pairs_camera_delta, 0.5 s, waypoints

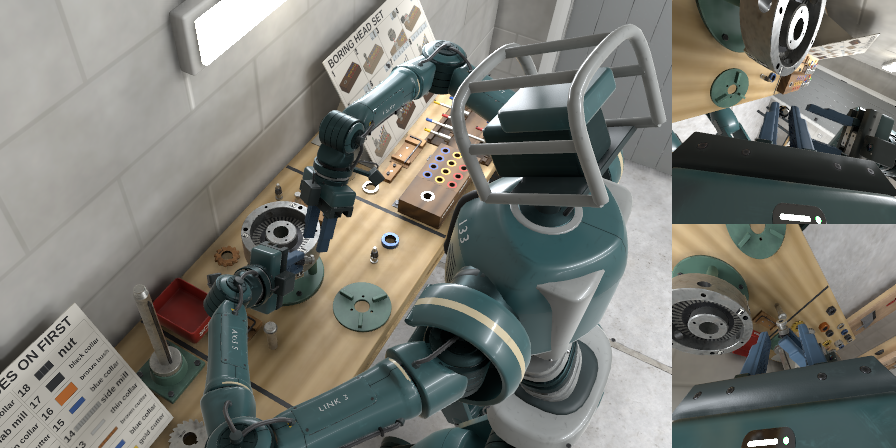R -36 26 1272, -22 87 44, 50 49 -72, 40. L -73 70 1275, 46 -23 85, 13 -94 -32, 15. Base. Camera 1219, 0 -65 -76

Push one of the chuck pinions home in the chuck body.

R: position x=-11 y=+35 z=+21 rotation rx=-0.1 ry=+0.5 rz=+1.4 | L: position x=+0 y=+0 z=+0 rotation rx=+0.1 ry=+0.0 rz=+0.1 grip=-15 | base forward=+0 left=+0 turn_left=+0.0
